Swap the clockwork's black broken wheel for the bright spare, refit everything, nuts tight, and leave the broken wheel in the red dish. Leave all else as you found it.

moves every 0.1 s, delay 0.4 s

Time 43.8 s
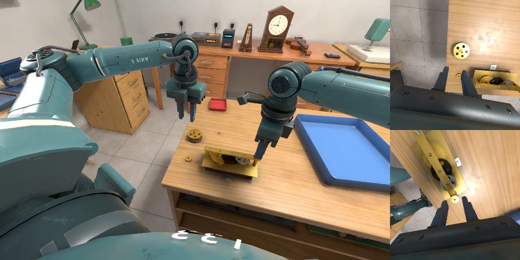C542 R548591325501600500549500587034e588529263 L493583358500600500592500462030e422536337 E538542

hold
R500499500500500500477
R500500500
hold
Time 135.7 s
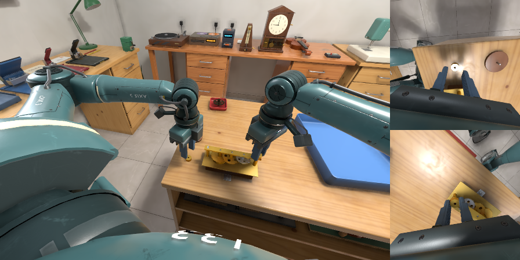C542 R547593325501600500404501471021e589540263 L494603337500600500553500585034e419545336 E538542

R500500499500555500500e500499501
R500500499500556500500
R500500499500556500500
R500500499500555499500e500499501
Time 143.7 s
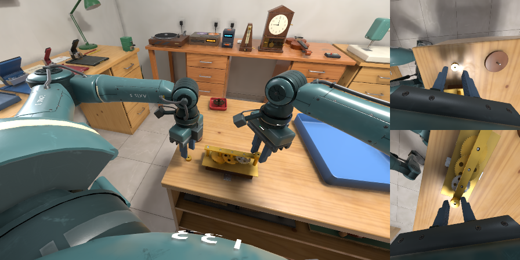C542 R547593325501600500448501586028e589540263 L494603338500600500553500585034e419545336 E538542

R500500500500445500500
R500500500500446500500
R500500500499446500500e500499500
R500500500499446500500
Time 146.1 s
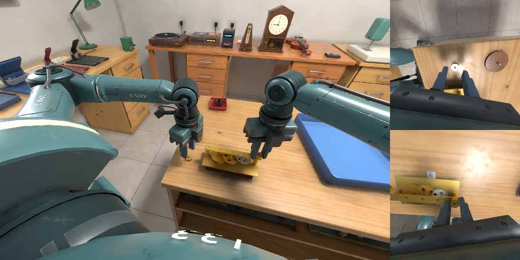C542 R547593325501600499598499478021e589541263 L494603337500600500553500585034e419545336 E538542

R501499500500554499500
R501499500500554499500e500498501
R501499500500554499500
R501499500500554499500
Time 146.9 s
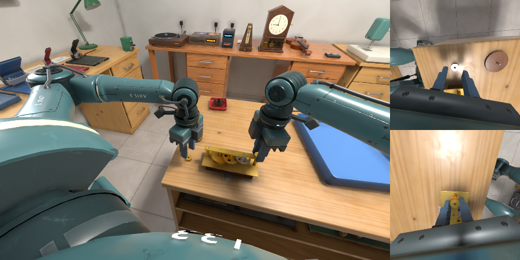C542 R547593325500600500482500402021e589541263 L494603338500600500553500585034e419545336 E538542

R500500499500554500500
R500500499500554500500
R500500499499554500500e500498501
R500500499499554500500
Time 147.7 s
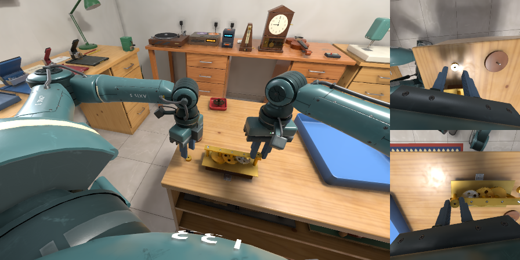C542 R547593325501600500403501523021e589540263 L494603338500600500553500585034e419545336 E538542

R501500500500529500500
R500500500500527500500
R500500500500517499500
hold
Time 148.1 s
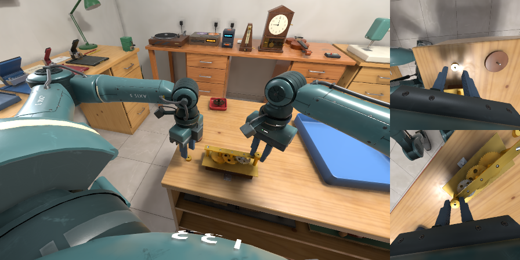C542 R547593325501600500445500584022e589540263 L494603338500600500553500585034e419545336 E538542

R500500500500501500500
hold
R500500500500502500500
R500500500500512500500
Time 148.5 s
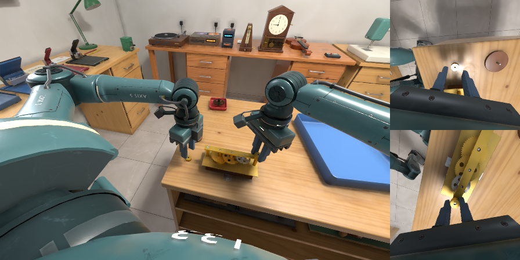C542 R547593325501600500467500595021e589541263 L494603338500600500553500585034e419545336 E538542

R500500500500521500500
R500500500500516500500
hold
hold
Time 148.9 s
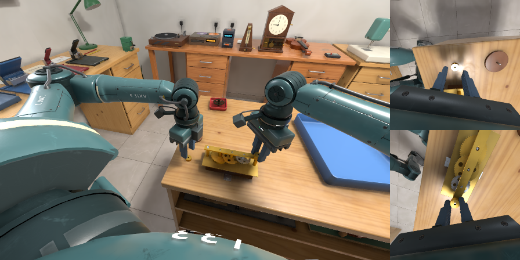C542 R547593325501600500478500598021e589541263 L494603338500600500553500585034e419545336 E538542

R500500500500501500519
hold
hold
hold
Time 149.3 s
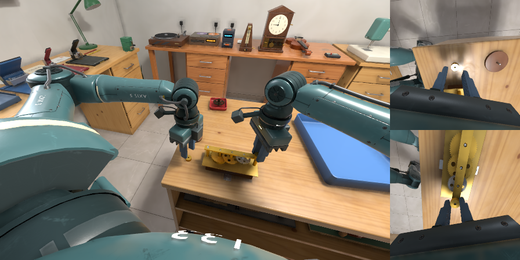C542 R547593325501600500488500599021e589541263 L494603338500600500553500585034e419545336 E538542

R500498500
R500489500
R501479499
R506470493e506481496
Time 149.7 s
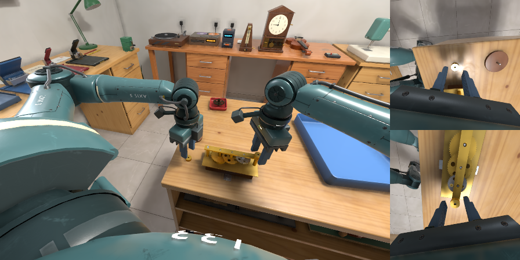C542 R547593325501600500489500599040e589541263 L494603338500600500553500585034e419545336 E538542

R512467485
R520476474
R526490465
R529498463
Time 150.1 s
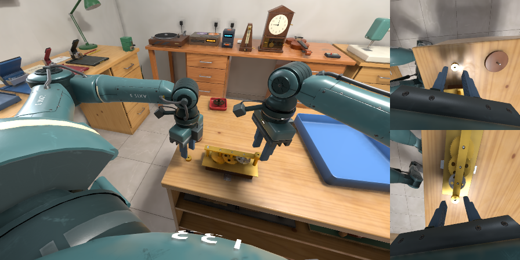C542 R549583323501600500489500599040e590536262 L494603337500600500553500585034e419545336 E538542

R526500465
R520500474
R513500483
R506501492
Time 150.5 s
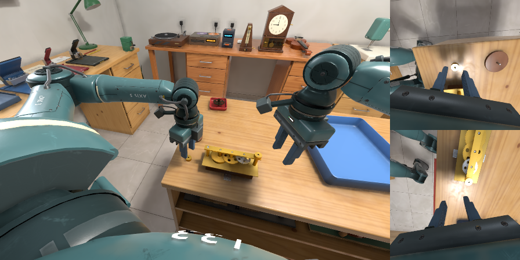C542 R560578309501600501489500599040e603534251 L494603338500600500553500585034e419545336 E538542

hold
hold
R500500500
L500501500
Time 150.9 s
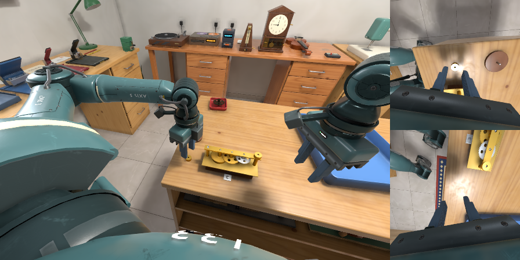C542 R565578302501600500489500599040e610535243 L494603338500600500553500585034e419545336 E538542

L500509500
L500517500
L500519500
L500516499
L500509499
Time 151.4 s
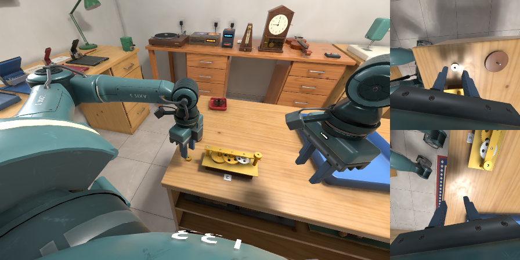C542 R565578302501600500489500599040e610535243 L494605338500600500553500585034e419545336 E538542

L500503500
hold
L500500500500500500478
hold
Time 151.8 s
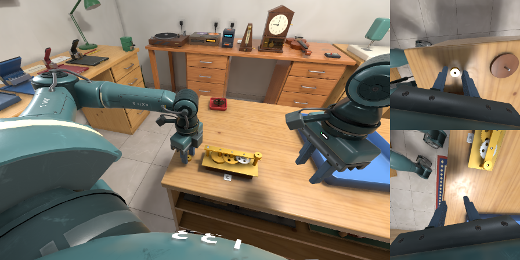C542 R565578302501600500489500599040e610535243 L494611337500600500553500585034e420547336 E538542

hold
hold
hold
hold
hold
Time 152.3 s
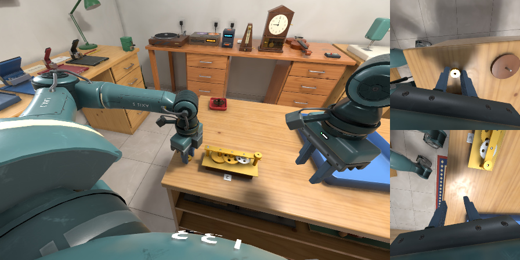C542 R565578302501600500489500599040e610535243 L494611337500600500553500585021e420547336 E538542

hold
L500490500
L500478500
L500465500
L501457501
L508456499
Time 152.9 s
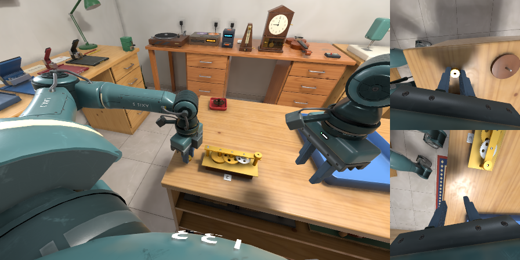C542 R565578302501600500489500599040e610535243 L494609337500600500553500585021e420547336 E538542

L518461497
L530477495
L537494493
L531502493
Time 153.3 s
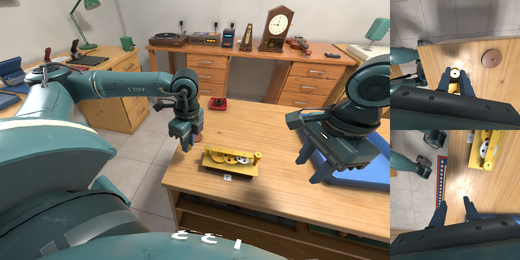C542 R565578302501600500489500599040e610535243 L497590337500600500553500585021e421543337 E538542

L521503496
L510501498
hold
L500500500
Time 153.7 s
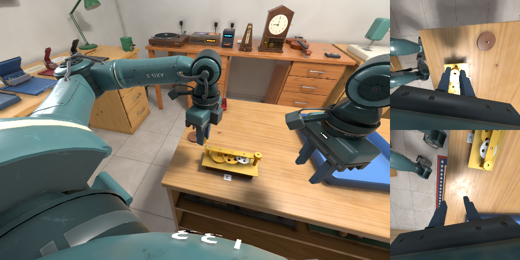C542 R565578302501600500489500599040e610535243 L509586334499600500553500585021e435542343 E538542

hold
hold
hold
hold
L500501500
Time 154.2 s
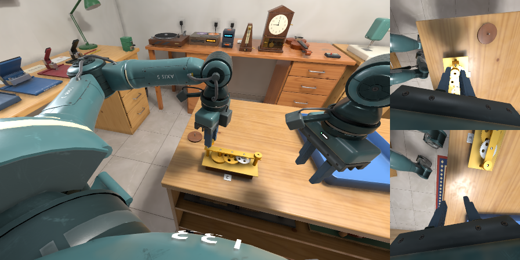C542 R565578302501600500489500599040e610535243 L511587334500600500553500585021e438542344 E538542

L499503501
L498504501
L498504501
L498504501
L498505501
L499505501
L499504501
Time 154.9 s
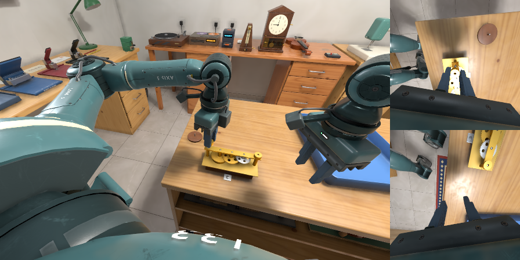C542 R565578302501600500489500599040e610535243 L511588334500600500553500585021e437543344 E538542

L500504500
L500505500
L500505500
L500504500
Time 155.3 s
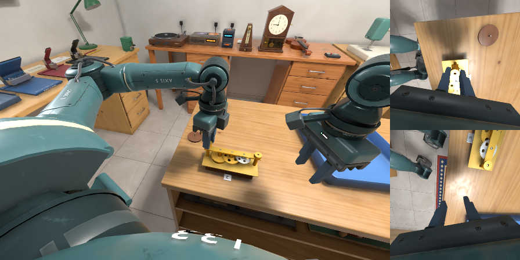C542 R565578302501600500489500599040e610535243 L510590335500600500553500585021e436544343 E538542

L500500500
hold
hold
hold
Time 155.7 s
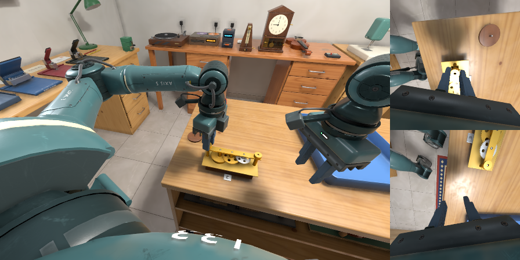C542 R565578302501600500489500599040e610535243 L510592335500600500553500585021e436544343 E538542

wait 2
L500500500500504500500
L500500500500523500500
L500500500500544500500
L500500500500553500500
L500500500500555499500
L500500500499555499500
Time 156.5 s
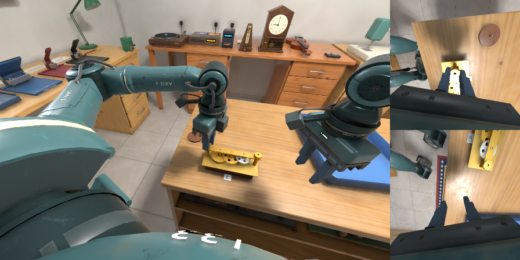C542 R565578302501600500489500599040e610535243 L510592335500600500565500576021e436544343 E538542

L500500500500555500500e501498500
L500500500500556500500
L500500500500556499500
L500500500500555499500
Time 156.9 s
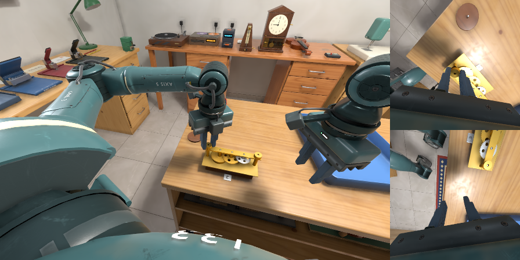C542 R565578302501600500489500599040e610535243 L510592335500600500600500505021e436545343 E538542

L500500500500555499500
L500500500499555500500e501498500
L500500500499556500500
L500500500500556499500
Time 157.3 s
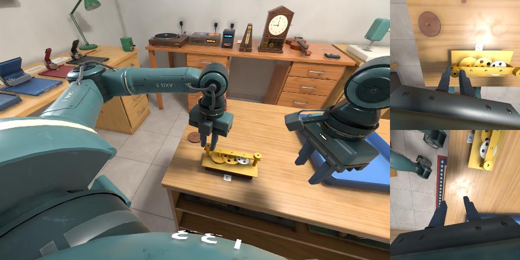C542 R565579302501600500489500599040e610535243 L510593335500600500577500437021e436546343 E538542

L500500500500555499500
L500500500500555500500
L500500500500555500500
L500500500499556500500
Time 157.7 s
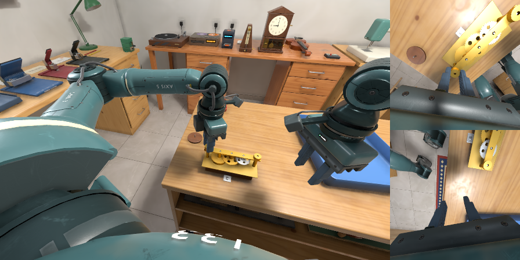C542 R565580302501600500489500599040e610536243 L510594335500600500505500400021e436546343 E538542

L500500500499556500500e499496501
L500500500500555500500
L500500500500555500500
L500500500500556499500
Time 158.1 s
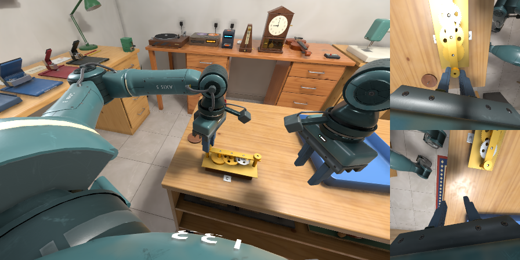C542 R565580302501600500489500599040e610536243 L510594335500600500422500437021e436547343 E538542

L500500500500556499500
L500500500500555500500
L500500500500555500500
L500500500499555499500e499498499
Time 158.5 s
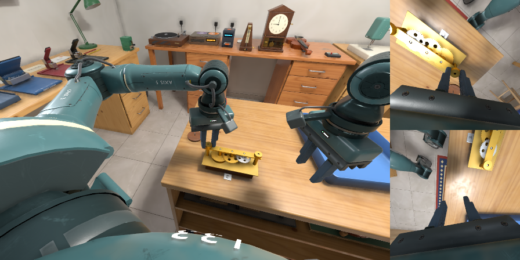C542 R565577302501600500489500599040e610534243 L510592335500600500400500505021e436544343 E538542

L500500500499552500500
L500500500500533500500
hold
hold
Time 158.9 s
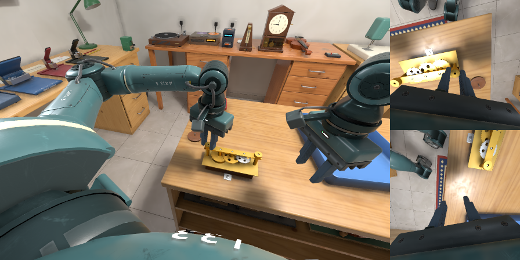C542 R565578302501600500489500599040e610534243 L510592335500600500437500577021e436544343 E538542

hold
L500500500500477500510
L500500500500454500507
L500500500500445500500
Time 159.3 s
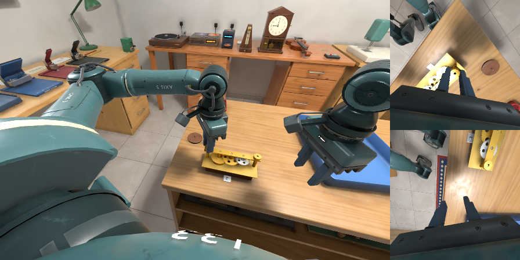C542 R565580302501600500489500599040e610536243 L510594335500600500471500596021e436546343 E538542

L500500500500445501500
L500500500500445501500
L500500500501445500500e500498500
L500500500501444500500
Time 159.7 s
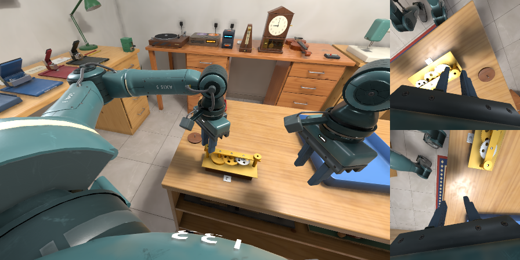C542 R565580302501600500489500599040e610536243 L510594335500600500426500567028e436547343 E538542

L500500500500444500500
L500500500500445500500
L500500500500445500500
L500500500500445500500
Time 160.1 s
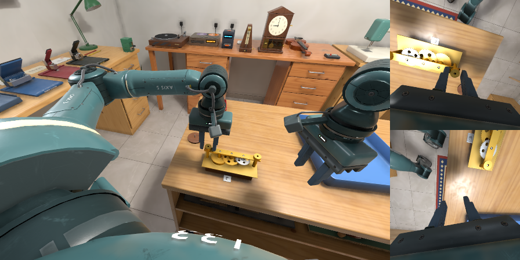C542 R565580302501600500489500599040e610536243 L510594335500600500401500490028e436547343 E538542

L500500500500444500500e500498500
L500500500500444501500
L500500500500445501500
L501500500500445500500
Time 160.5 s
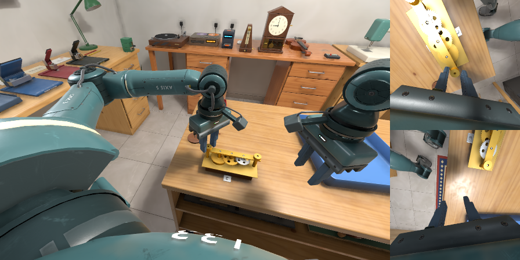C542 R565580302501600500489500599040e610536243 L510594335500600500433500426028e436548343 E538542

L500500500500445500500
L500500500500445500500
L500500500500444501500e500499500
L500500500500444501500
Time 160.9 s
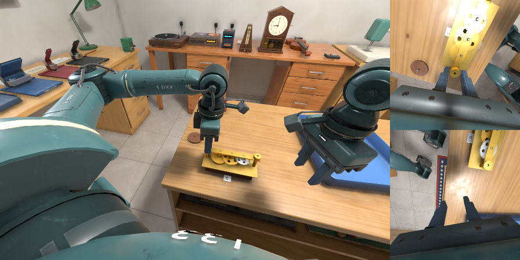C542 R565580302501600500489500599040e610536243 L510594335500600500520500402028e436547343 E538542

L500500500501445501500
L500500500501445500500
L500500500500445500500
L500500500500444500500e500499500
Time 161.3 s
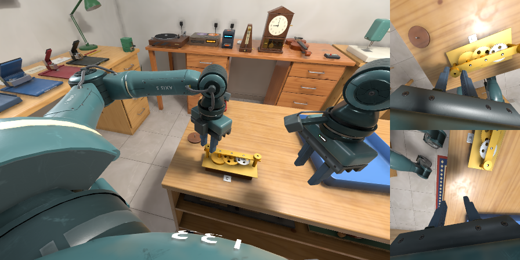C542 R565580302501600500489500599040e610536243 L510594335500600499581500441028e436548343 E538542

L500500500500444501500
L500500500500445501500
L500500500500449500484
L500500500500468500500
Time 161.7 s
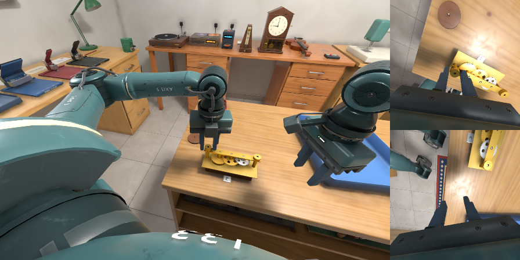C542 R565581302501600500489500599040e610536243 L510595335500600500595500530028e436549343 E538542

L500500500500493500500
L500500500500522500500e499495501
L500500500500544500500
L500500500500554500500
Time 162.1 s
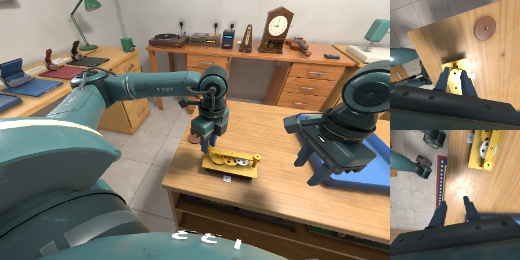C542 R565581302501600500489500599040e610536243 L510594335500600500555500584021e436549343 E538542

L500500500500556499500
L500500500500555500500
L500500500500555500500
L500500500499555499500
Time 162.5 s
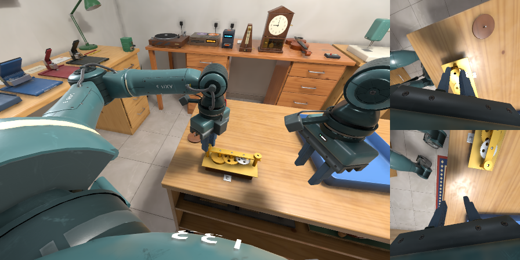C542 R565579302501600500489500599040e610535243 L510593335500600500585500553021e436547343 E538542

L500500500499555500500
L500500500500556500500e500497500
L500500500500556499500
L500500500500555499500
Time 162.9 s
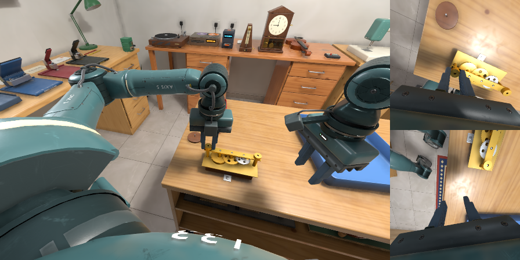C542 R565579302501600500489500599040e610535243 L510593335500600500593500463021e436547343 E538542

L500500500500555499500
L500500500499555500500
L500500500499555500500
L500500500499556500500e499498500
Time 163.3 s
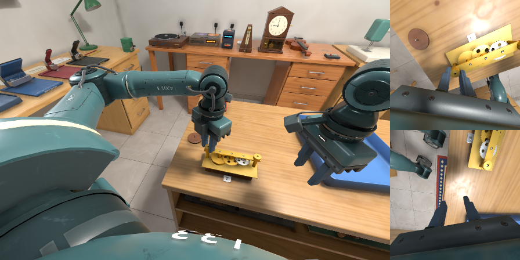C541 R565580302501600500489500599040e610536243 L510594335500600500544500410021e436548343 E538542

L500500500500556499500
L500500500500555499500
L500500500499555500500
L500500500500555500500
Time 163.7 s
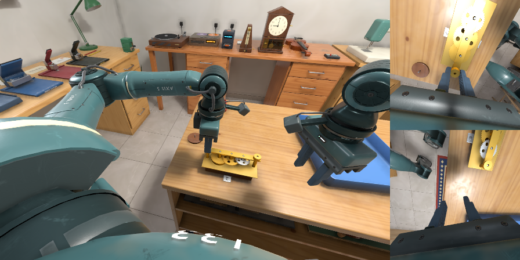C542 R565580302501600500489500599040e610536243 L510594335500600500464500407021e436548343 E538542

L500500500500555500500
L500500500500556500500e499495501
L500500500500556500500
L500500500500555500500
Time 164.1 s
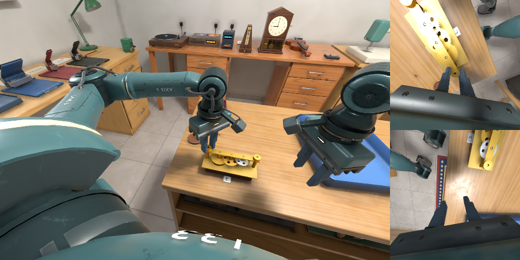C542 R565581302501600500489500599040e610536243 L510595335500600500407500465021e436548343 E538542

L500500500499555500500
L500500500499555500500
L500500500500552499500
L500500500500532499500
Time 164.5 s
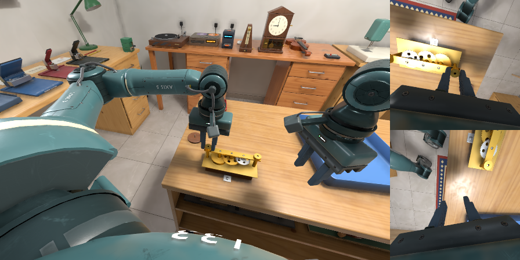C542 R565580302501600500489500599040e610536243 L510594335500600500416500555021e436546343 E538542

L500500500500511500500
hold
hold
L500500500500477500510
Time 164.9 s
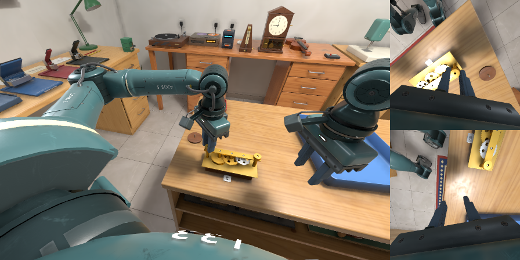C542 R565580302501600500489500599040e610536243 L510594335500600500468500595021e436547343 E538542

L500500500500454500507
L500500500500445500500e499497500
L500500500500445500500
L500500500500445501500
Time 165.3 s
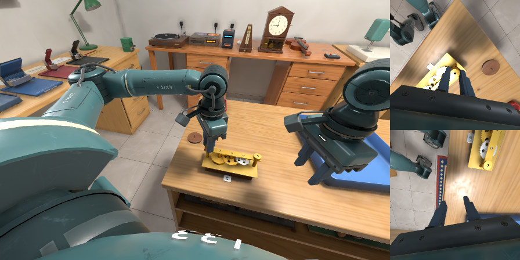C542 R565580302501600500489500599040e610536243 L510594335500600500459500591027e436547343 E538542

L500500500500444501500
L500500500500444500500
L500500500500445500500
L500500500500445500500
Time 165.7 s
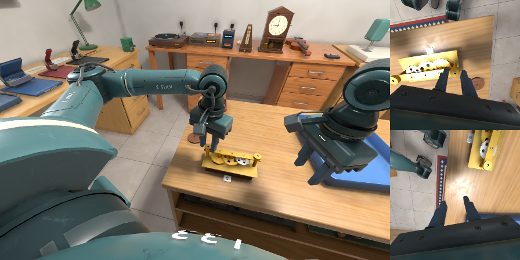C542 R565580302501600500489500599040e610536243 L510594335500600500409500541028e436546343 E538542

L500500500500445500500
L500500500500444501500e500499500
L500500500500444501500
L500500500501445500500
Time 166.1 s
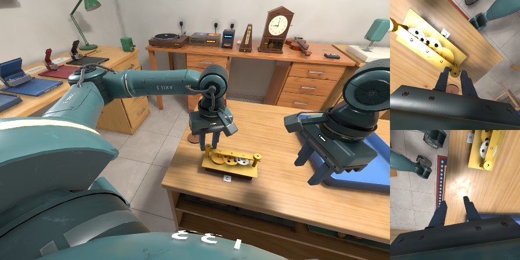C542 R565580302501600500489500599040e610536243 L510594335500600500413500450028e436547343 E538542

L500500500501445500500
L500500500500445500500e500499500
L500500500500445500500
L500500500500444500500
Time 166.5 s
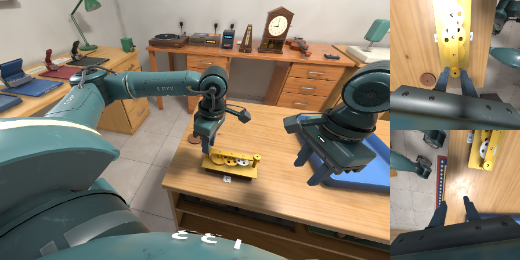C542 R565581302501600500489500599040e610536243 L510595335500600500479500402028e436548343 E538542

L500500500500444501500
L500500500500445501500
L500500500500445500500e500499500
L500500500500445500500
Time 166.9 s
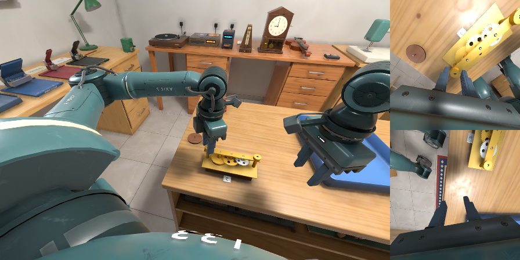C542 R565581302501600500489500599040e610536243 L510595335500600500558500419028e436548343 E538542

L500500500500444500500
L500500500500444501500
L500500500500445501500e500497501
L500500500500445500500
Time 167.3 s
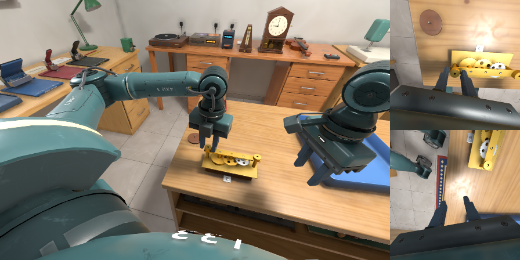C542 R565580302501600500489500599040e610536243 L510594335500600500599500488028e436548343 E538542

L500500500500448500484
L500500500500468500500
L500500500500494500500
L500500500500522500500
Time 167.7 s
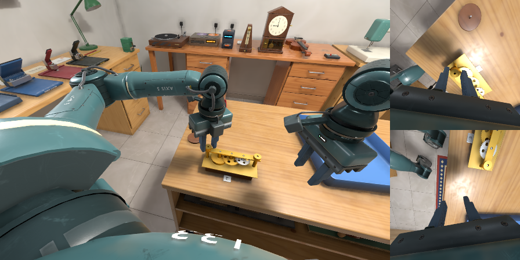C542 R565579302501600500489500599040e610535243 L510593335500600500582500558028e436547343 E538542

L500500500500544500500
L500500500500554500500
L500500500500555500500
L500500500500555500500
